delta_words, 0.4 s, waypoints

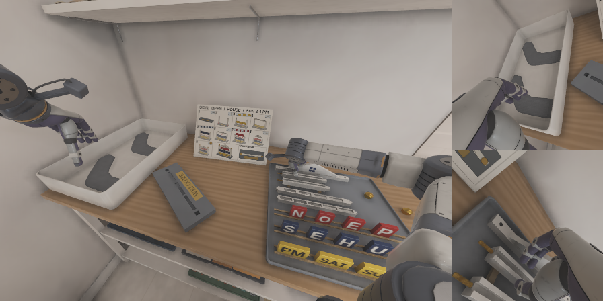R 328 494 527, 33 94 -8, 25 0 97, 24, tips 15 28 125, 23 66 126, 6 67 126, -10 40 66, -22 40 59. L -386 234 342, 0 100 0, 37 0 -93, 96, tips 15 12 123, 21 -106 124, 4 -106 125, -13 -107 122, -28 -104 102. Base. Head -22 35. Camera 545, 0 57 82, 100 0 0

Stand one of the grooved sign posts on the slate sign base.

R down 14 tipaway 0 close 19t500505499i500495499m500496499r500500500l500500500 L right 0 B500500500
